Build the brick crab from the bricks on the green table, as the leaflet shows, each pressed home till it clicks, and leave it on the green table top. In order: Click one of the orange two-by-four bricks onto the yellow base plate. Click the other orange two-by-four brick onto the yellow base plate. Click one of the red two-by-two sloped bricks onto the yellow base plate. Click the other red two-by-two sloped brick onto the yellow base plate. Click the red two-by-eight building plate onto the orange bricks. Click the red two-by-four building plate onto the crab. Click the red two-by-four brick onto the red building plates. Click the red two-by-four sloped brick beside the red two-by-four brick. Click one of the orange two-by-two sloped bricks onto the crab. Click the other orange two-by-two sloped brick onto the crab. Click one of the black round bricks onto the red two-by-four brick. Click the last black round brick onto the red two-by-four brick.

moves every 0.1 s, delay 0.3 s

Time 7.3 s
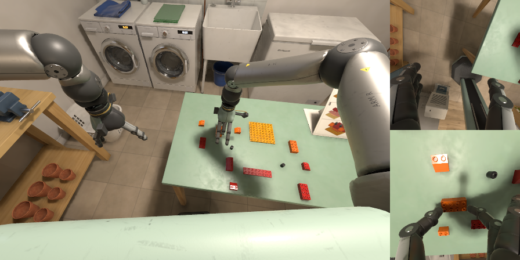C556 R536664366499600499486499401046t500467645i523603629m500531646r477602630e581549324 L435619320500600499600500505126t500576645i523426647m500426647r477426647e377521284

R497509500
R499508500t500502500m500499500r500501499
R500506499t500505500m500495500
R500503499t500508500m500492500
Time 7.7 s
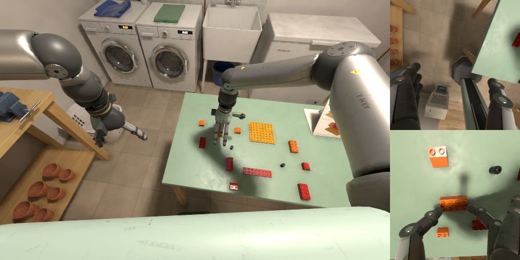C556 R533667366500600500486500401046t500467645i523603629m500531646r477602630e578551325 L435619320500600499600500505126t500576645i523426647m500426647r477426647e377521284

R501501499t500511500
Rt500502499m500495499r500501499
Rt500504499i500498502m500491498r500499501
Ri500496504r500497502
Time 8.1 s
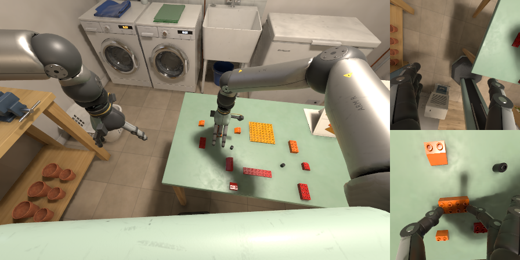C556 R533670366500600500485500401043t500469645i523603629m500530647r477601630e577553325 L435619320500600499600500505126t500576645i523426647m500426647r477426647e377521284

Rt500503499i500495504r500497503
Rr500497502
Ri500497503r500495504
Ri500495503r500496503
